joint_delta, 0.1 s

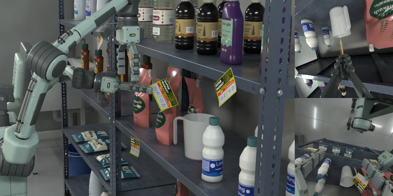R joints 168 25 -137 69 -29 115 -152, 430 -216 708, 0 0 -100, 0 100 0, 116. L joints 121 30 -84 123 -136 74 -94, 559 -52 628, 92 -36 -16, 36 93 -2, 0. Torso joints 237. Camera -59 -1636 987, 35 91 -22, 93 -36 1

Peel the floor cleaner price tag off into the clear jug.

L509470488493489543517501
